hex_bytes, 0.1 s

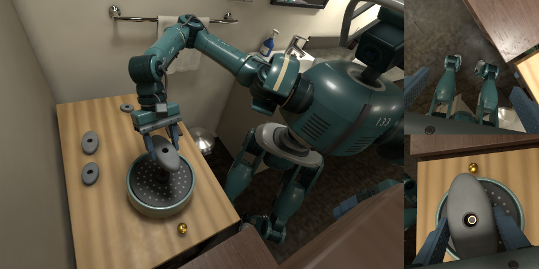R -13 435 316, 30 87 -40, -81 0 -59, 58. L 428 356 132, 0 100 0, -94 0 33, 110. Base. Camera 640, 15 73 66, 98 -20 0

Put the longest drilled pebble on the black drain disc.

7C58048668008008008E9800800800800800800000800800800
